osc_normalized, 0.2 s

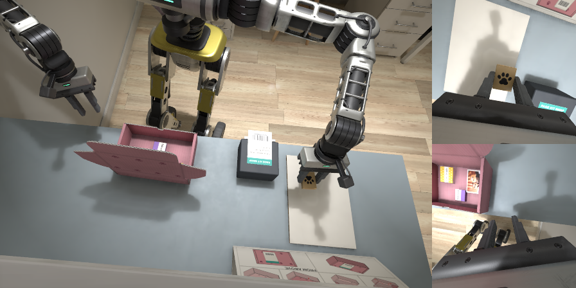R 404 -132 955, 20 23 -95, 52 -85 -9, 33. L 387 540 915, 24 7 -97, 27 -96 0, 39. Base. Camera 657 304 1586, -39 -7 -92, -30 95 5

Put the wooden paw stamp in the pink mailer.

[0.000, 0.000, 0.000, 0.000, 0.000, 0.000, 0.39, -0.011, -0.342, 0.132, -0.001, -0.009, -0.023, 0.32, 0.000, 0.000, 0.000]
